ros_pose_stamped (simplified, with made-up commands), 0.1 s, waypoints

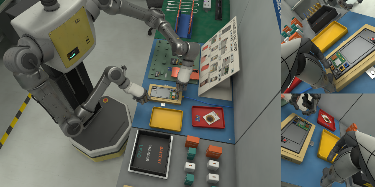R 441 42 875, 11 2 -99, 98 15 11, 9, tips 17 33 122, 18 69 123, 7 47 80, -11 43 71. L 578 235 856, 0 -2 -100, -24 97 -2, 5, tips 17 -35 122, 18 -67 124, 7 -47 80, -11 -43 71. Base. Camera 821 -462 1860, -34 45 -82, 84 53 -6
right_pose: {position: {x: 0.4411, y: 0.0422, z: 0.8745}, orientation: {x: 0.650, y: 0.758, z: 0.041, w: 0.035}}
right_gripper: {position: 0.0088}
right_thumb: {thumb_x: 0.0168, thumb_y: 0.0330, thumb_z: 0.1221}
right_index: {index_x: 0.0182, index_y: 0.0689, index_z: 0.1232}
right_middle: {middle_x: 0.0069, middle_y: 0.0473, middle_z: 0.0800}
right_ring: {ring_x: -0.0108, ring_y: 0.0433, ring_z: 0.0712}
left_pose: {position: {x: 0.5779, y: 0.2348, z: 0.8559}, orientation: {x: -0.122, y: 0.992, z: -0.012, w: 0.000}}
left_gripper: {position: 0.0053}
left_thumb: {thumb_x: 0.0172, thumb_y: -0.0353, thumb_z: 0.1219}
left_index: {index_x: 0.0182, index_y: -0.0665, index_z: 0.1239}
left_middle: {middle_x: 0.0070, middle_y: -0.0470, middle_z: 0.0798}
left_ring: {ring_x: -0.0107, ring_y: -0.0435, ring_z: 0.0713}
base: {forward: 0.0000, left: 0.0000, turn_left: 0.000}

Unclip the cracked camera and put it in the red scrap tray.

right_pose: {position: {x: 0.4412, y: 0.0418, z: 0.8745}, orientation: {x: 0.650, y: 0.758, z: 0.041, w: 0.035}}
right_gripper: {position: 0.0081}
right_thumb: {thumb_x: 0.0165, thumb_y: 0.0329, thumb_z: 0.1221}
right_index: {index_x: 0.0181, index_y: 0.0690, index_z: 0.1232}
right_middle: {middle_x: 0.0068, middle_y: 0.0477, middle_z: 0.0799}
right_ring: {ring_x: -0.0108, ring_y: 0.0435, ring_z: 0.0710}
left_pose: {position: {x: 0.5753, y: 0.2317, z: 0.8549}, orientation: {x: -0.091, y: 0.996, z: -0.020, w: 0.003}}
left_gripper: {position: 0.0049}
left_thumb: {thumb_x: 0.0171, thumb_y: -0.0355, thumb_z: 0.1219}
left_index: {index_x: 0.0181, index_y: -0.0661, index_z: 0.1238}
left_middle: {middle_x: 0.0069, middle_y: -0.0468, middle_z: 0.0800}
left_ring: {ring_x: -0.0107, ring_y: -0.0434, ring_z: 0.0703}
base: {forward: 0.0002, left: 0.0000, turn_left: 0.000}
